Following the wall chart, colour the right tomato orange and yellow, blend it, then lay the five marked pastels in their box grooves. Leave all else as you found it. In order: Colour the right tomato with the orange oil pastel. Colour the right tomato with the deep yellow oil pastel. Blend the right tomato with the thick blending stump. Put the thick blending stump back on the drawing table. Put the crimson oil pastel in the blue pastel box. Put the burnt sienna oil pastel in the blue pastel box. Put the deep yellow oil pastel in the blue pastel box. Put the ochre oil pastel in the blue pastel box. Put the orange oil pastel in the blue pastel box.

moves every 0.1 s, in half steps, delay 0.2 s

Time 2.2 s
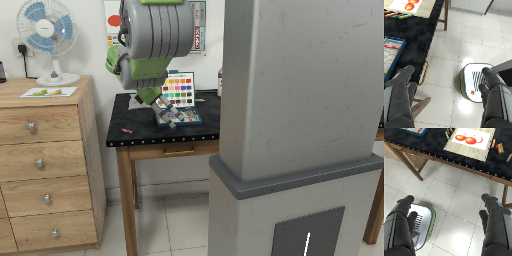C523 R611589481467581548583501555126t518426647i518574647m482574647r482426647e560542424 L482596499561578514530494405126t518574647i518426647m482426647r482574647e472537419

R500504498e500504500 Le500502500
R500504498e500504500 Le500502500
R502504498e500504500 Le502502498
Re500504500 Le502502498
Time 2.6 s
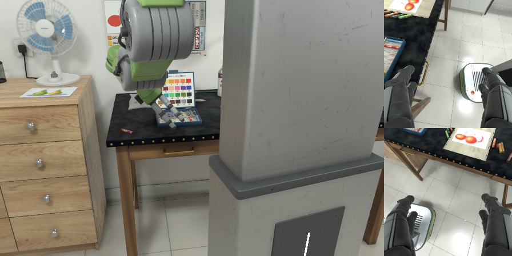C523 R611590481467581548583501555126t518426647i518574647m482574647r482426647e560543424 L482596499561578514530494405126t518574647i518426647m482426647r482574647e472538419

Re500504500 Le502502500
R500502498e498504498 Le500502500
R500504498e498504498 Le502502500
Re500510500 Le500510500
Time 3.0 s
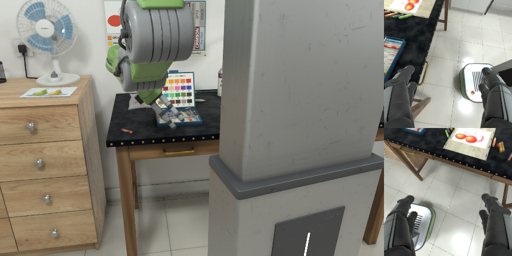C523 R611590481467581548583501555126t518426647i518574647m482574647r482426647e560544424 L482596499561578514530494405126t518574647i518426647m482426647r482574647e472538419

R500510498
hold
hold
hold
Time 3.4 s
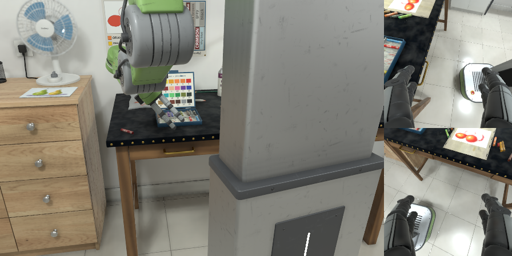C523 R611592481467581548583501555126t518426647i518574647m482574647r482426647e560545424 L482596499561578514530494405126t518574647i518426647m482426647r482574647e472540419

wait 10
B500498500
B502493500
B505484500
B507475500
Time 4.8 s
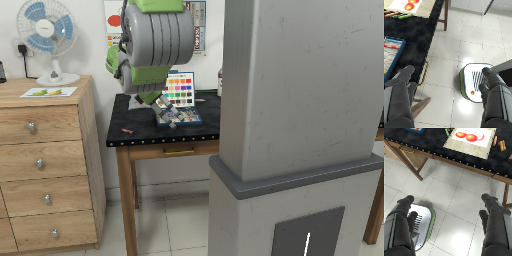C523 R611592481467581548583501555126t518426647i518574647m482574647r482426647e561545424 L482596499561578514530494405126t518574647i518426647m482426647r482574647e473540420

B510466500
B512458500
B514452500
B515447500
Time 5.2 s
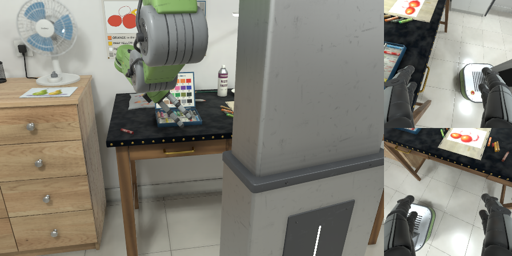C523 R621592488467581549583501555126t518426647i518574647m482574647r482426647e573545433 L492596506561578514530494405126t518574647i518426647m482426647r482574647e485540428

B516442501
B517439501
B517438500
B517438500
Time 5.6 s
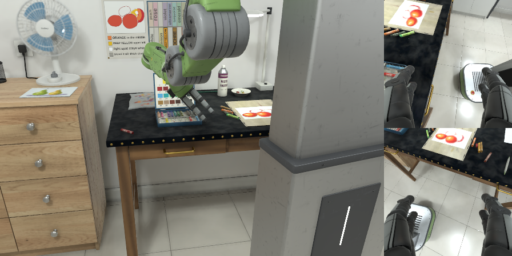C523 R642592503467581548583501555126t518426647i518574647m482574647r482426647e594545448 L512596521561578514530494405126t518574647i518426647m482426647r482574647e506540443

B517439500
B517441500
B516445500
B514451501
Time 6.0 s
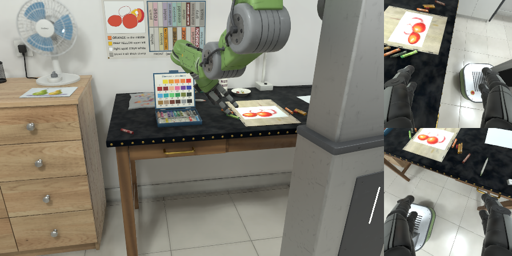C523 R665592519467581548583501555126t518426647i518574647m482574647r482426647e617545463 L536596537561578514530494405126t518574647i518426647m482426647r482574647e528540459

B512457501
B510464500
B508472500
B505481500
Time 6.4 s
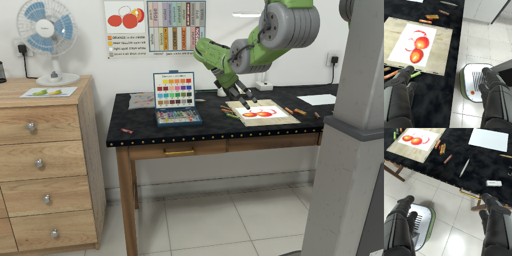C523 R683593532466581548583502556126t518426647i518574647m482574647r482426647e633545475 L553596550561578514530493405126t518574647i518426647m482426647r482574647e545540470

B503490500
hold
hold
hold
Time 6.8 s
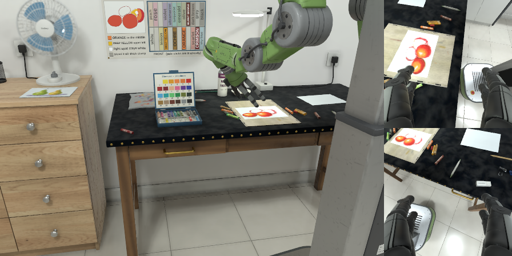C523 R689593536466581548583502556126t518426647i518574647m482574647r482426647e637545478 L559596554561578514530494405126t518574647i518426647m482426647r482574647e549540473

hold
hold
hold
hold
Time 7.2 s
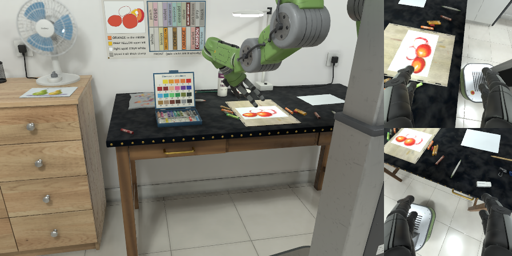C523 R688592535467581548583501556126t518426647i518574647m482574647r482426647e637545478 L558596553561578514530494405126t518574647i518426647m482426647r482574647e549540473

hold
hold
hold
hold
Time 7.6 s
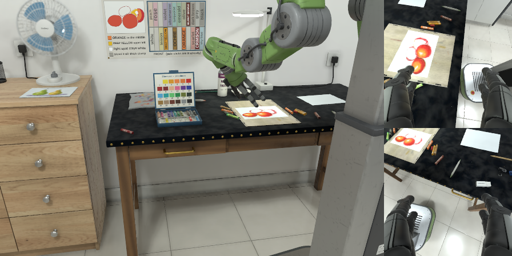C523 R689592536467581548583501556126t518426647i518574647m482574647r482426647e637545478 L559596554561578514530494405126t518574647i518426647m482426647r482574647e549540473

hold
hold
hold
R486500530502478488500t500503500i500498500m500498500r500502500 L497498508515522508500t500497500i500503500m500503500r500497500
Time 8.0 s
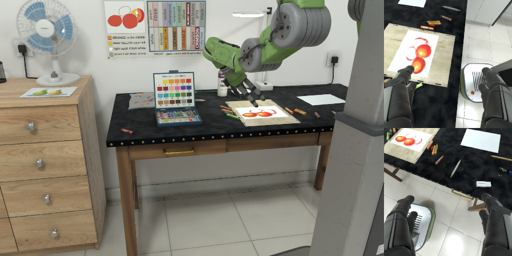C523 R688592536467581548583501556126t518426647i518574647m482574647r482426647e637545478 L559596554561578514530494405126t518574647i518426647m482426647r482574647e549540473

R470502563505458475500t500508500i500492500m500492500r500508500 L493498521529544518500t500495500i500505500m500505500r500495500
R456506575504452473500t500512500i500488500m500488500r500512500 L492498529538558525500t500495500i500505500m500505500r500495500
R446508574505454477500t500511500i500489500m500489500r500511500 L492500531540566527500t500496500i500505500m500505500r500495500
R437510569505458479500t500508500i500489500m500489500r500511500 L495502533540572527500t500497500i500505500m500505500r500495500
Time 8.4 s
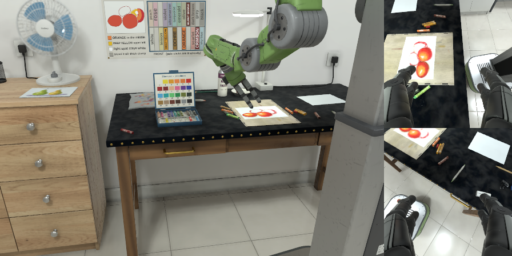C523 R683593546467585541566490574116t518434647i518566647m482566647r482434647e641547476 L557596558555582513502514401123t518569647i518431647m482431647r482569647e549540477

R430510564505462481500t500506500i500489500m500489500r500511500 L495502533540574527500t500497500
R426510561504464485500t500504500i500489500m500489500r500511500 L496504531538576527500t500497500
R425512557504466487500t500505500i500489500m500489500r500511500 L498504531534576528500t500499501i500503501m500503501r500497501
R425514555505470489500t500507500i500489497m500489497r500511497 L500504532532578526500t500494502i500512502m500512502r500488502
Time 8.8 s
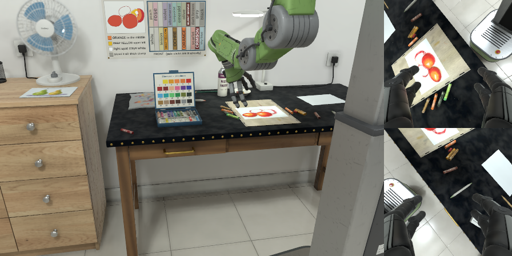C523 R668596561468589533539480590093t518444647i518553647m482553647r482447647e646550476 L556597565545589510446535423114t518565647i518436647m482436647r482564647e549541485

R423514553503472490500t500508500i500489493m500489493r500511493 L503506534530580524500t500501500i500501500m500501500r500499500
R420514552503472492500t500509499i500495496m500495496r500505496 L505508534526580525500t500495500i500506501m500506501r500494501
R420514552503474492500t500509497i500497495m500497495r500503495 L504508532524580525500t500502498i500494498m500494498r500506498
R420514550503474494500t500509493 L506510531521582523500t500501499
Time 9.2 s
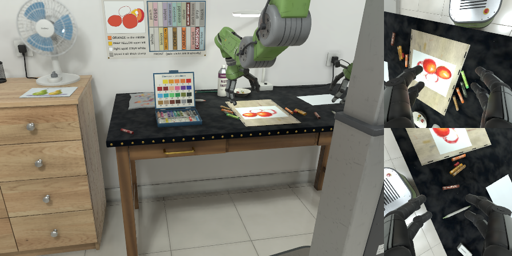C523 R651600573469591528517477596071t518452647i518540642m482540642r482460642e651551482 L556599573532594506408533477106t518563648i518441648m482441648r482559648e550540493

R418514548503476494500t500502501i500494497m500494497r500506497 L508512531519582522500
R422514545503478494500t500507502i500487497m500487497r500513497 L511512533517582520500
R425512543503478495500t500502497i500501500m500501500r500499500 L513512533515584520500m500499500
R432510536501480496500t500505497i500497500m500497500r500503500 L515514532511586521500
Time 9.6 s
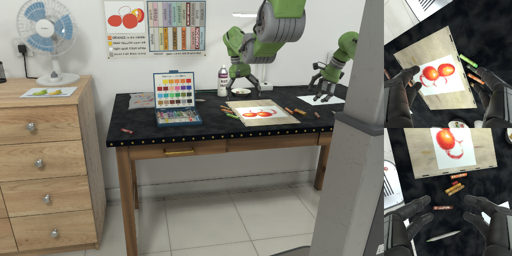C523 R634603584470592523498475597059t518459645i518534639m482534639r482466639e652552492 L558602580520598504410517540111t518564647i518437646m482437646r482563646e553538501

R442510530501484496500t500507496i500494499m500494499r500506499 L516516530509584521500
R449508525502488498500t500498497i500504500m500504500r500496500 L518514528506578517500
R456506520502490500500 L518514526504572516500
R473502512502494500500 L515512522502562514500
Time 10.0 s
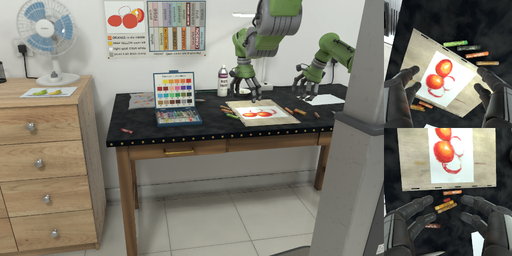C523 R621606592470593520485475596047t518467641i518530638m482530638r482470638e649551502 L561606587507600501449503586112t518564647i518436646m482436646r482564646e557534510

Rt500498500 L512510514499548510500
L507502507501528506500
hold
L499498496
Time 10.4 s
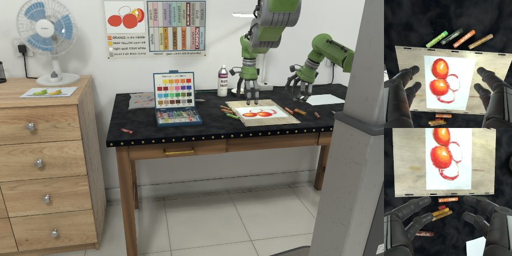C523 R618607593470593520482474595060t518461639i518538639m482538639r482462639e648551504 L563609592500600499483501599112t518564647i518436646m482436646r482564646e561529516

hold
hold
R500498498
hold
R499496496 L497496494
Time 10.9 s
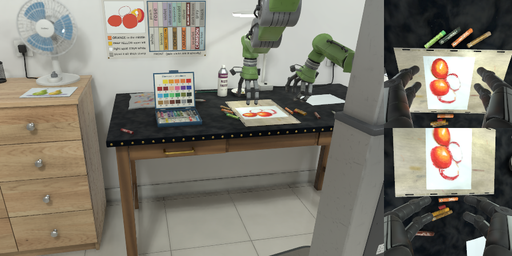C523 R618606593470593520482474595060t518461640i518538639m482538639r482462639e648551504 L563609591500600500484500599112t518564647i518436646m482436646r482564646e561529516

hold
L499498496
hold
hold
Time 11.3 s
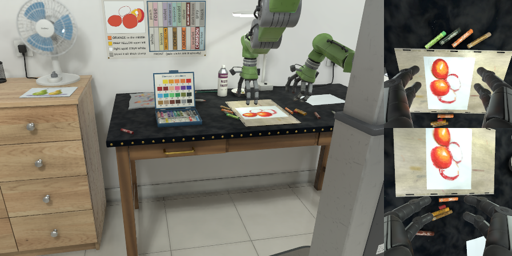C523 R618606593470593520482474595060t518461640i518538639m482538639r482462639e648551504 L563608591500600500484500599112t518564647i518436646m482436646r482564646e561530515

Re499506504
L500496498
R500496498e499516504 Le498514500
Re499522506 Le500524498
Re499526506 Le500532498
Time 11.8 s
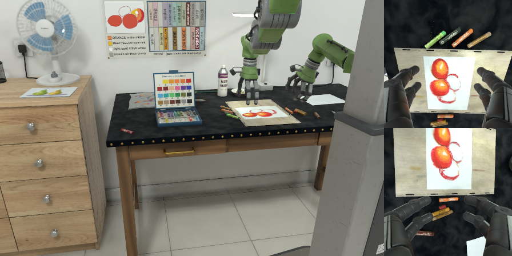C523 R618606593470593520482474595060t518461640i518538639m482538639r482462639e648552504 L563608591500600500484500599112t518564647i518436646m482436646r482564646e561531515

Re499526508 Le498530500
Re499528508 Le498532500
Re499528510 Le498530502
Re499526510 Le498526502
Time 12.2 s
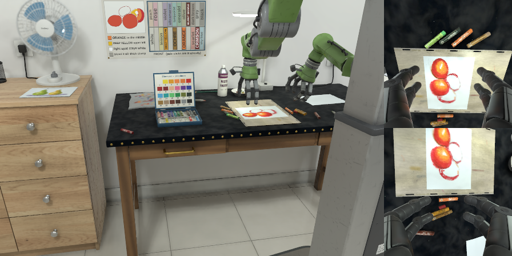C523 R618606593470593520482474595060t518461640i518538639m482538639r482462639e648559505 L563608591500600500484500599112t518564647i518436646m482436646r482564646e561539514

Re497522510 Le499522504
Re497520510 Le499520504
Re497518510 Le499518504
R498500498e497516508 L499500496e499516504
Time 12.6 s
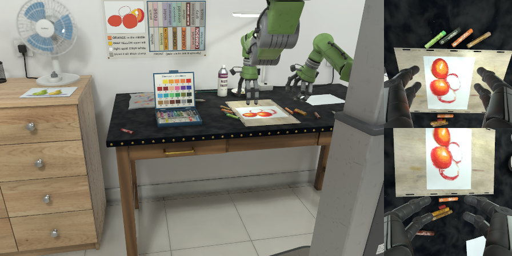C523 R618606593470593520482474595060t518461640i518538639m482538639r482462639e648564506 L563608591500600500484500599112t518564647i518436646m482436646r482564646e561545514

Re497514508 Le499512504
Re499508506 Le499506504
hold
Re499500504 Le499498504
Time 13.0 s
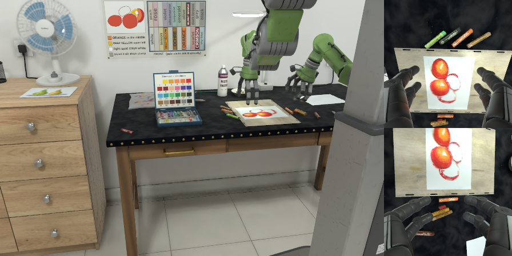C523 R618606593470593520482474595060t518461640i518538639m482538639r482462639e648567507 L563608591500600500484500599112t518564647i518436646m482436646r482564646e561548514

hold
hold
R488524504500498500500 L496528501
R475548510 L495558505
R475556510 L497566505
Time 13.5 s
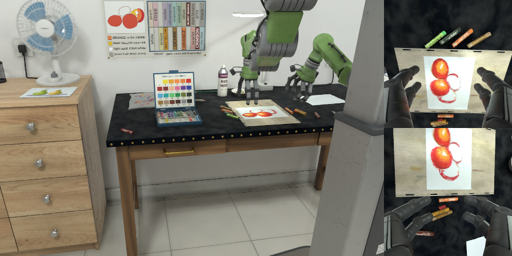C523 R617607593470593520482474595060t518461640i518538639m482538639r482462639e648567507 L563609591500600500484500599112t518564647i518436646m482436646r482564646e561549514

R481552507 L498556502502498500500
R490542501 L500538498
R497530496 L499520496502500500500
R499516494 L499510496
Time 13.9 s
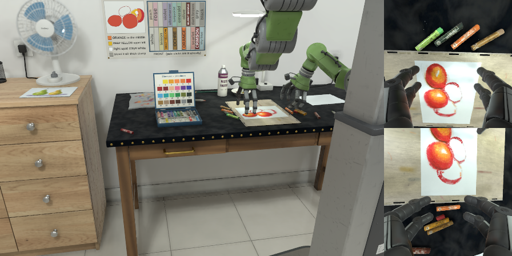C523 R613619596470593519481475595060t518461640i518538639m482538639r482462639e647569508 L562622592500600499483501599112t518564647i518436646m482436647r482564646e560548516

L499508496
L500508498
L499510496
R500500500 L499514494i500500501
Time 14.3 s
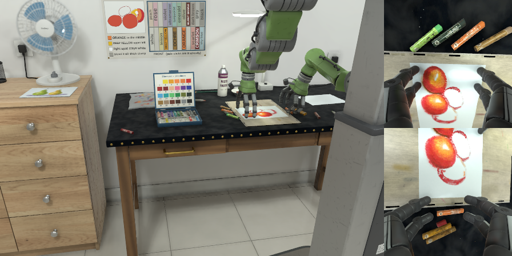C523 R612622595469593519481474595060t518461640i518538639m482538639r482462639e647570507 L563624592500600500483500599112t518564647i518436646m482436646r482563646e560548516

L499516494r500502501
Li500501501
Li500502501m500502501
Lm500503501r500503500
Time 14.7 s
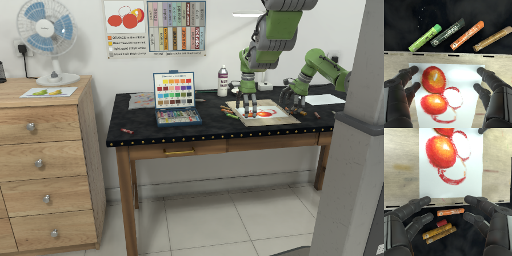C523 R613622595469593519481474595060t518461640i518538639m482538639r482462639e647570508 L563624593500600501483500599113t518564647i518435646m482435646r482562647e560547517

Lr500504500
Li500503501r500504499
Lm500504501r500505499
R498500500
R498500502 Li500503501r500505499
Li500504501r500505499
Lm500504501
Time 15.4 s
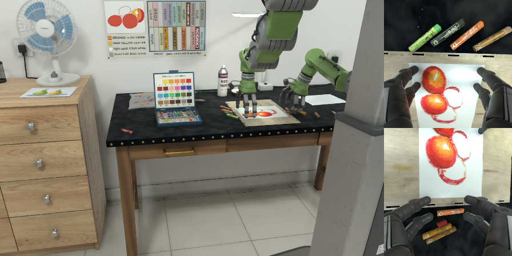C523 R612622595469593519481474595060t518461640i518538639m482538639r482462639e647570508 L563624593500600501483499599113t518564647i518435646m482435646r482563647e560547517

Lr500506499
Lm500505502
R499498504
R497496510 Li500504502
R494494517 Lr500506499
R493498521
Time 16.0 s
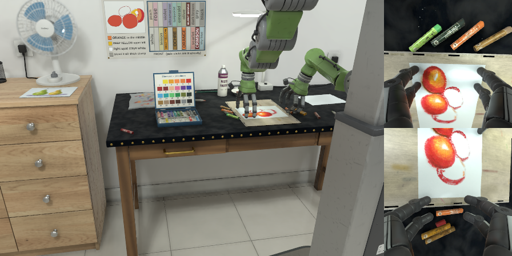C523 R612621596469593519481474595060t518461640i518538639m482538639r482462639e646569509 L563624593500600500483500599112t518564647i518436646m482435647r482563647e560547517

R494498527 Lm500505501
R494500531
R493500533 Li500504501
R493500533
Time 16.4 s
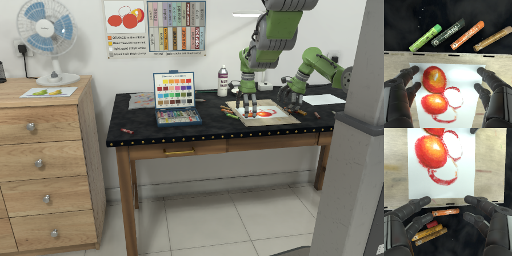C523 R611621602469593519481474595060t518461640i518538639m482538639r482462639e645567515 L563624593500600500483500599112t518564647i518436647m482436647r482564647e560547517

R494500527r500499501
R494500517
R497500508
Lr500506498
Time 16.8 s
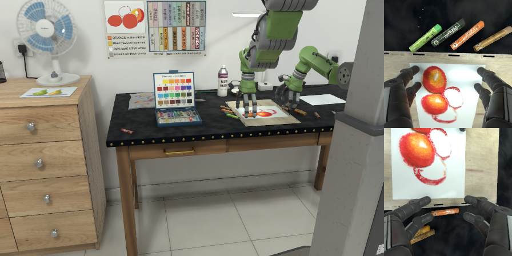C523 R610621608470593519481474595060t518462640i518538639m482538639r482461639e644565520 L563624593500600500483500599112t518564647i518436647m482436647r482564647e560547517

hold
Rr500501500 Li500503500m500504500
Lr500499500
Lr500496501
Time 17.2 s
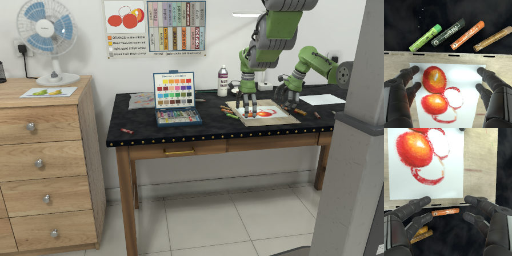C523 R610621608469593519481474595060t518462640i518538639m482538639r482461640e644565521 L563624593500600500483500599112t518564647i518436647m482436647r482569645e560547517

R498494498t500502497i500498496m500498496r500503496 Li500504501m500505501
R499464494500504500500t500507492i500492492m500492492r500508491 Lr500497501
R502436488498512498500t500512491i500488492m500488492r500511491 Lm500505502
R504450485494530499500t500510494i500489495m500489495r500511495 Lr500497501
